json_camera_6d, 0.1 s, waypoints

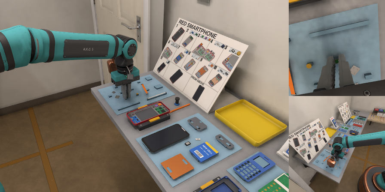R -78 -4 1012, 0 83 56, -86 29 -42, 9. Camera 594, 0 -82 -57
{"arm": {"position": [-0.078, -0.004, 1.012], "rotation": [0.512, 0.484, -0.710, -0.859, 0.292, -0.421], "gripper": 0.009}}

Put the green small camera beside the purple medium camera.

{"arm": {"position": [-0.076, -0.013, 1.003], "rotation": [0.512, 0.485, -0.709, -0.859, 0.293, -0.420], "gripper": 0.008}}
